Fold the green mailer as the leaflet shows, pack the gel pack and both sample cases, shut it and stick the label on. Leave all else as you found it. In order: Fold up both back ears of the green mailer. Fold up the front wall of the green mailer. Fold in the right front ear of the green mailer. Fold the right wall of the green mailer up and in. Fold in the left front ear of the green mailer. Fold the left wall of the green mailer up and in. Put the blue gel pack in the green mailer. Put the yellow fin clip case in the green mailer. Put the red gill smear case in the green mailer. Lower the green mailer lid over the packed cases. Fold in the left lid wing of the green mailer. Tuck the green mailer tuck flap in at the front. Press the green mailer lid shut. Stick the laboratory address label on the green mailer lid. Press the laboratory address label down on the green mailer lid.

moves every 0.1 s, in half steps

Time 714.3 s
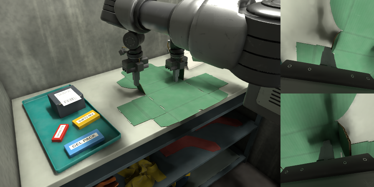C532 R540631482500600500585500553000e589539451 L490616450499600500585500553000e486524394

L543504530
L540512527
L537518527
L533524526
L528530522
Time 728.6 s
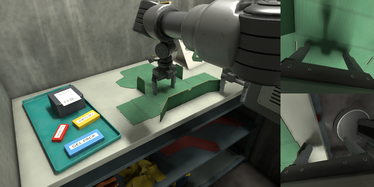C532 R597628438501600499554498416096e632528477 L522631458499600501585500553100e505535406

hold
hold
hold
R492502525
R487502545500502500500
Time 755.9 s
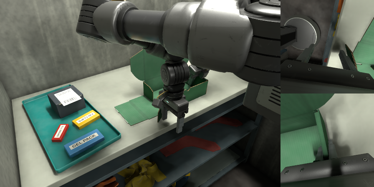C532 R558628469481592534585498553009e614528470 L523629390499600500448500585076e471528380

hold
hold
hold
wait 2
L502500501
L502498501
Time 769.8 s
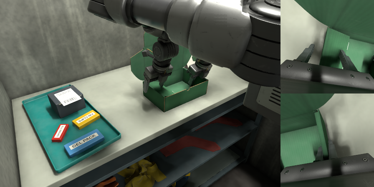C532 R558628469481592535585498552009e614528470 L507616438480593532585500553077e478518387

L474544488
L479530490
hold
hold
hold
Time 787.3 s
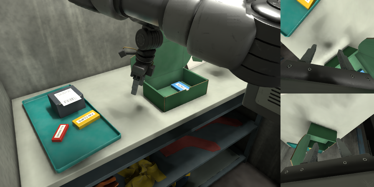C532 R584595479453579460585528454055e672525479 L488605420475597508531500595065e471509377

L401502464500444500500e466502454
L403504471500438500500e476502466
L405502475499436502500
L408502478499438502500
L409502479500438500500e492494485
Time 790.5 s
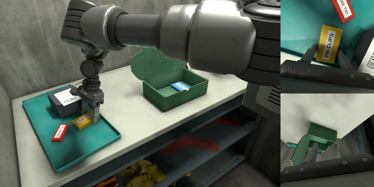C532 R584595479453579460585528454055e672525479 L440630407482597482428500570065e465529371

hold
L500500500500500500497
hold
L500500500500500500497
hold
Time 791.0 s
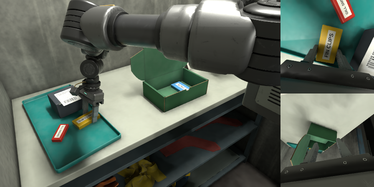C532 R584595479453579460585528454055e672525479 L440630407482597482428500570056e465529371

L500498500500500500497
hold
L501500498500500500497
hold
L500500500500500500497
hold
L500500500500500500497
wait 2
L500488500
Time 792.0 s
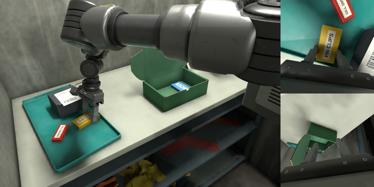C532 R584595479453579460585528454055e672525479 L440630407482597482428500570055e465529371

L500456500
L502422501e494440489
L507406501500504500500
L520408501500514500500
L543428508500532500500
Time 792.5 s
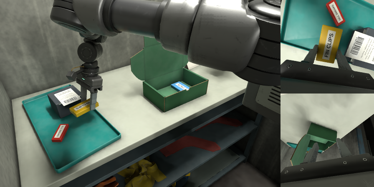C532 R584595479453579460585528454055e672525479 L442612408481597483431500573055e463516367

L565446517500550500500
L579472519497560500500
L585488521497564500500
L588498521498564499500
L586498520501564498500e514482515
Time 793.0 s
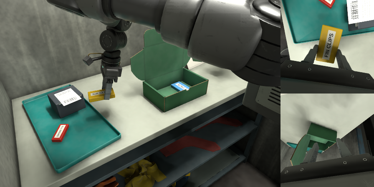C532 R584595479453579460585528454055e672525479 L462605413474596494476500597055e464508367

L588498521501564498500
L588496521500564500500
L592498525498564499500
L596498530498562499500
L601498540500558500500
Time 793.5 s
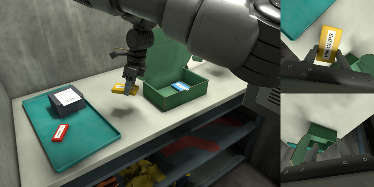C532 R584595479453579460585528454055e672525479 L485604419475597508533500594055e470505374

L603498550500554500500e549490556
L599500557500546500500
L598500561500540500500
L596500563501538498500
L594500563501536498500
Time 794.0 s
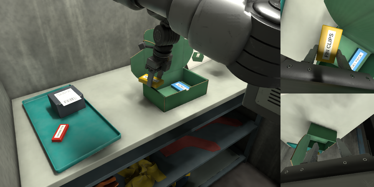C532 R584595479453579460585528454055e672526479 L511604434481597518569501573055e484505390

L595498564501536498500e570500553
L590510558500532500500
L568536543500526500500
L543566527500516500500
L517586514
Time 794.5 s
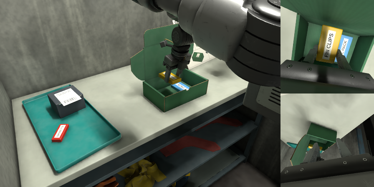C532 R584595479453579460585528454055e672525479 L530611447486597521585501553055e499511402

L503588503501502498500
L498570499
L497550497
L501536498
L501528498
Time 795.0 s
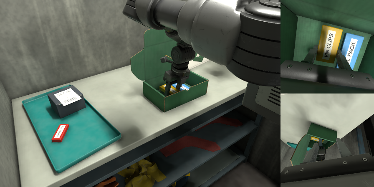C532 R584595479453579460585528454055e672525479 L531628448487597522585500552055e500525404

L498514499
hold
hold
hold
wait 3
L500500497
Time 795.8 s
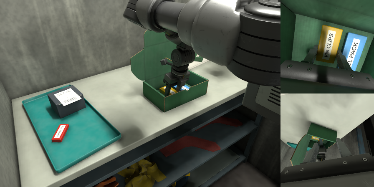C532 R584595479453579460585528454055e672525479 L531630448487597522585500552055e500526404

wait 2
L500500500
hold
R500500500500500500460 L500500500500500500508
R500500500500500500460
R500500500500500500460
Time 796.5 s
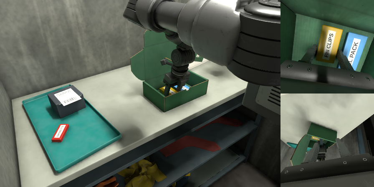C532 R584595479453579460585528454045e672525479 L531630448487597522585500552063e500526404

R500500500500500500460
R498500499500500500462
hold
hold
hold
hold
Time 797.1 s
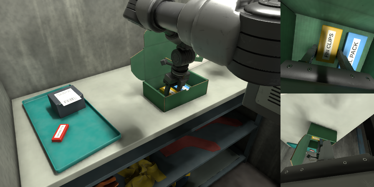C532 R584595479453579460585528454000e672525479 L531630448487597522585500552063e500526404

R490494515489508504500 L500472500e502474501
R471488536472520508500 L500432500e500440497
R460484552462530510500 L499404502
R456486554460532510500 L495404496
R453480557461532511500 L475418483500504500500
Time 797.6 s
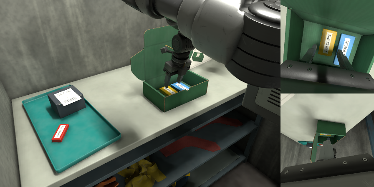C532 R576592489441565453573519434000e666531480 L530613448487597522585500552063e499512402

R454482556461530511500 L445444463500508500500
R453484551463530513500 L420468446500510500500
R445484545464528511500 L406486437500512500500
R444488525475520507500 L405498436498514499500e414488422
R446492501486512504500 L406500437498514499500
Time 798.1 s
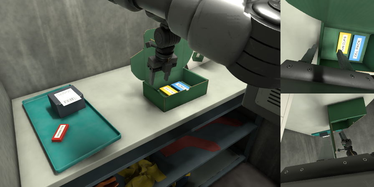C532 R563588500424544452554501416000e654539480 L511605434489597523590500544063e480505385

R452498482 L404498437500512500500
R454500473 L405500436499512502500
R467498480 L404500440500514500500e428518394
R485500490 L400500445500514500500e431526387
L397502448500514500500e444522390
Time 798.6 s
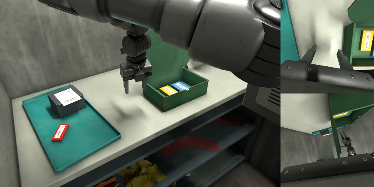C532 R554588496423543453552499415000e650542479 L486605418492597525594500533063e460508359

L397502450499516502500
L398500453499516502500e463526399
L396500455500516500500
L396502455500514500500
L395502453500514500500
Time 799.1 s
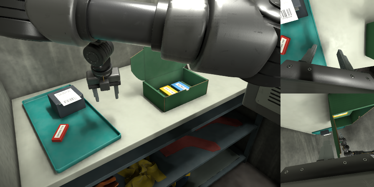C532 R554588496423543453552499415000e650542479 L459606406495597525598500519063e452513334

L396502455500516500500
L398502456502516501500
L396502455500516503500
L395502453499516502500
L402512457500514500500
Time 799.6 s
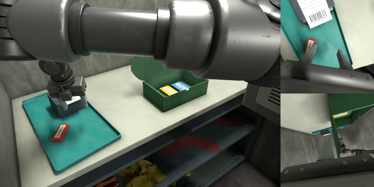C532 R554588496423543453552499415000e650542479 L432606394499597526600500505063e450516321

L411530459500512500500
L433554471499510502500e495542506
L462574486500506503500
L485564493
L497530497
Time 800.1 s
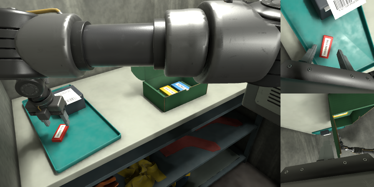C532 R554588496423543453552499415000e650542479 L418620387501597526600500498063e450525323

hold
L503498500500500500500
hold
hold
hold
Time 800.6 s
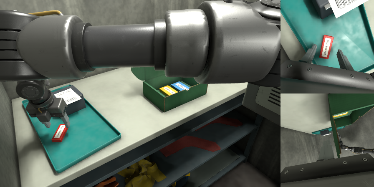C532 R554588496423543453552499415000e650542479 L418620387500597526600500498063e450525323

hold
R501498498
hold
hold
L499512502500500500487
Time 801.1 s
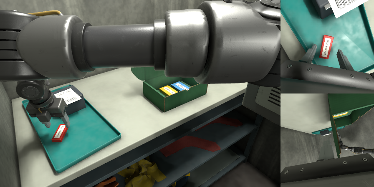C532 R554588496423543453552499415000e650542479 L418620387500597526600500498063e450525323

L499524502
L500530500
L498530499
L498528499
L500526500
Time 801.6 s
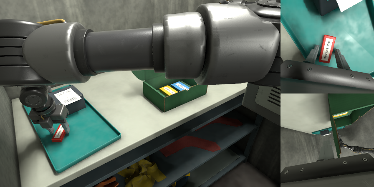C532 R554588496423543453552499415000e650542479 L417628387501597526600500498050e450529325

L499516502
hold
L500500500
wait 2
L500500500500500500497
hold
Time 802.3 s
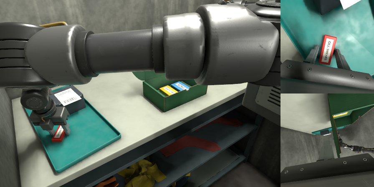C532 R554588496423543453552499415000e650542479 L417630387500597526600500498048e450531326

hold
L501498498500500500497
hold
L500500500500500500497
hold
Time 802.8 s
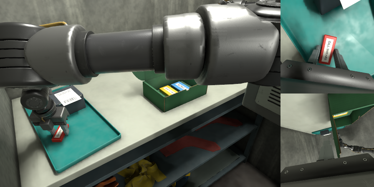C532 R554588496423543453552499415000e650542479 L417630387501597526600500498041e450531326

L500500500500500500497
hold
L500498500500500500497
hold
L502500501500500500497
hold
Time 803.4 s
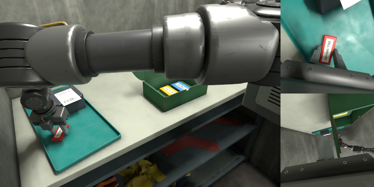C532 R554588496423543453552499415000e650542479 L417629387501597526600500498036e450531326

L500500500500500500497
hold
L501500498500500500497
hold
hold
L500478500
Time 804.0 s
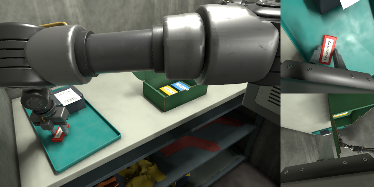C532 R554588496423543453552499415000e650542479 L417629387501597525600500498035e450531326

L500442500
L503412503
L510402504
L531412513500496500500
R500500500 L560436526500490500500
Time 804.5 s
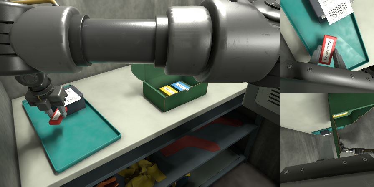C532 R554588496423543453552499415000e650542479 L422608389500597526600500500035e450521320

L583462538500486500500
L599482544500484500500e501486508
L604494548500484500500
L607498548498484499500
L607498548500484497500
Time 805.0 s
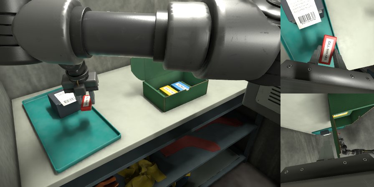C532 R554588496423543453552499415000e650541479 L447605401496597525599501514035e450518324

L607498548501484498500
L607498548500484500500e511490573
L608498546500482500500e516484583
L607496548500482500500
L605498547498484499500
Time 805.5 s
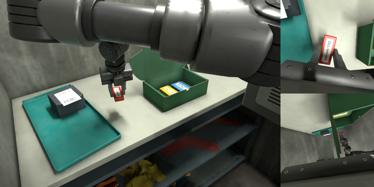C532 R554588496423543453552499415000e650542479 L474604413492597525596501529035e453516343

L605498549500484497500
L603498552501484498500
L602498557500482500500
L598500561500482500500e566488610
L598500564500484500500e576492608
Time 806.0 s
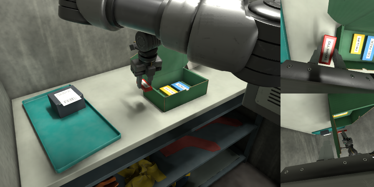C532 R554588496423543453552499415000e650542479 L500604428489597523590500543035e466514371

L595498564500484500500e584492602
L586514559500486500500e583494591
L566540547500488500500e573508572
L543566530
L518586513501498498500
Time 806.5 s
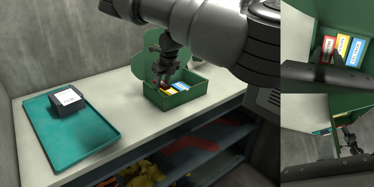C532 R554588496423542453552499415000e650542479 L518614441486597522586501552035e484517392

Re498498499 L502586501e502574507
Re497500497 L497570497e499564502
Re502494501 L497550497
L500538500
L501524498
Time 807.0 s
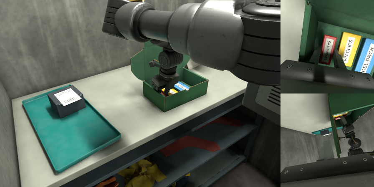C532 R554588496423543453552499415000e650541479 L518629441487597522585500552035e485531393

L501512498
hold
hold
R502500501500500500540 L500500500500498500507
R503500503500500500540 L500502500
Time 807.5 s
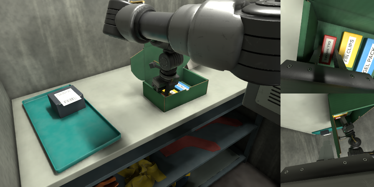C532 R554588496423543453552499415002e650541479 L518630441486597522585500553035e485532393

R503500503500500500540 L500504500
R503500503500500500540 L500508500
R503500503500500500532 L500508500
R504500498 L500510500
R507500482
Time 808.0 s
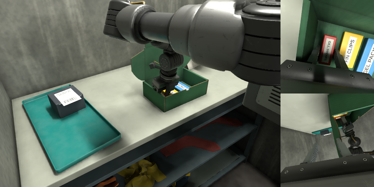C532 R555588496423543453552499415055e651541479 L518630440486596522585500553042e485532394

R513500466
R510500455
R501500450
R488498450
R477498453
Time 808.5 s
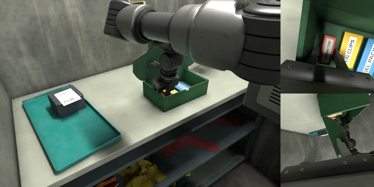C532 R556588485423543453552500415055e661546478 L518630440486597522585500552042e485532393

R464498456
R458500460
R452498464
R452500466
R453502469
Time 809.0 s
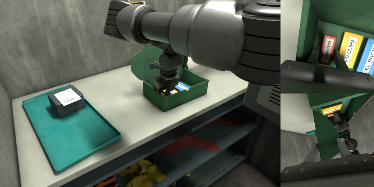C532 R546588475423543452552499415056e657550477 L518630440486596522585500552042e485533394

R456502475
R471500485
hold
hold
R500500503500502500497
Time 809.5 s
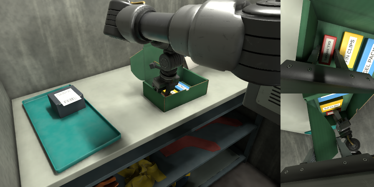C532 R541588472423543452552499415056e653551477 L518630440486597522585500552042e485532394

R500500503500502500496
R499500502500500500509
hold
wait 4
R499502504
hold
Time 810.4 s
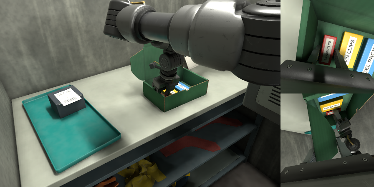C532 R541587472423543452552499415055e653551477 L518630440486596522585500552042e485532394

R499504504
R497504503
hold
hold
R496500507500500500490
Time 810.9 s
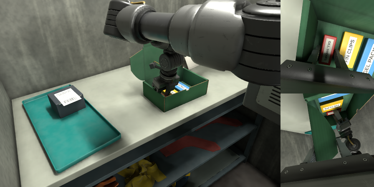C532 R541588472423543452552499415055e652551477 L518630440486596522585500552042e485533394

R492500512500500500490
R490500515500502500490
R491502513500502500490
R491502513500500500490
R491502513500500500490 L498504499
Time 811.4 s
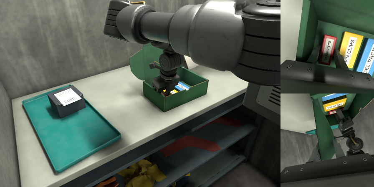C532 R539588475423542452552499415028e650550477 L518630440486596522585500552042e485533394

R495502509500500500490 L498470499
R497502503500500500490 L498430499
R500500500500500500490 L500402500
R501500498500502500493 L498400496
L481416476497492492500
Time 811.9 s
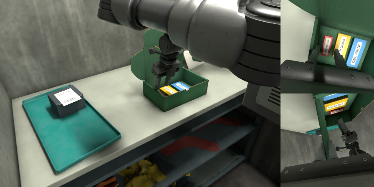C532 R539588476423542452552499415010e648550477 L517611440487597522585499553042e483521392

R500500500500500500497 L463434454495480482500e445450441
Re502494501 L442458436492468472500e420474415
L431474430491460465500
L430482447489454458500
L436482470487448454500
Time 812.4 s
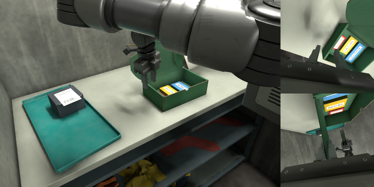C532 R539588476423542452552499415009e649549477 L502602425510598514560483578042e465515370

L441478491488446453500
L443478498488446453500
L443478501488446453500
L442476508488448455500
L443476520488448455500
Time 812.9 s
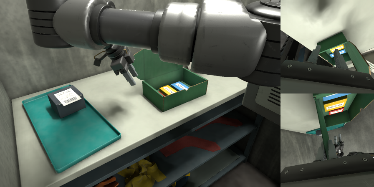C532 R539588476423542452552499415009e649549477 L487596426542589517508477597042e456521353

L446474535490448454500
L444474558488446453500
L447474579488448455500
L457474595489450458500
L470474598492454461500
